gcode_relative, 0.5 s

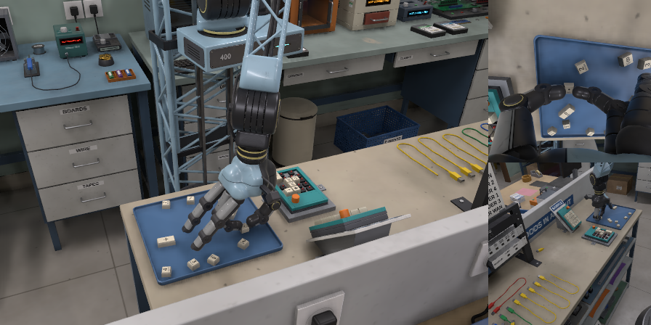R 664 -288 21, -1 -8 -100, -9 -99 8, 10, tips 0 -19 158, 30 121 161, 0 15 160, -30 118 163. Camera 1317 -691 686, -71 44 -55, 52 86 1

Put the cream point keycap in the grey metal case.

G91 G1 X-41.2 Y66.7 Z44.7 A0.0 B-0.1 C-1.0 S7.1
M100 (index) 0.0 -4.9 2.7
M100 (ring) 0.0 -1.0 0.6
